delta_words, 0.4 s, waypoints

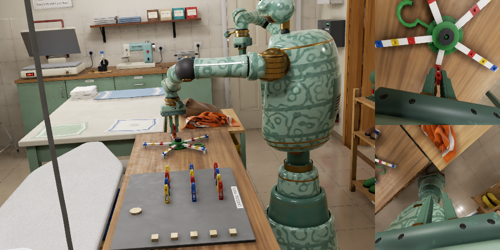R 250 270 2053, 0 100 0, 44 0 90, 21. L -96 537 1876, -1 100 -1, -98 -1 -21, 12. Base. Camera 598, -2 27 96, 100 7 0

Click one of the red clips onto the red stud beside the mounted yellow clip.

R right 1 up 1 tipaway 0 L up 3 tipaway 0 close 12 B500500500
